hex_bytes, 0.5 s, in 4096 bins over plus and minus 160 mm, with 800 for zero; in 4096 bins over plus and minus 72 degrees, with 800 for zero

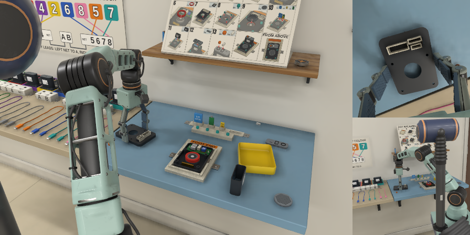R -159 557 919, -2 100 0, -61 -1 -79, 93. Base. Camera 578, 0 48 88, 100 1 0

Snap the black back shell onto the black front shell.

85980372B7FB80374D6F4800800800
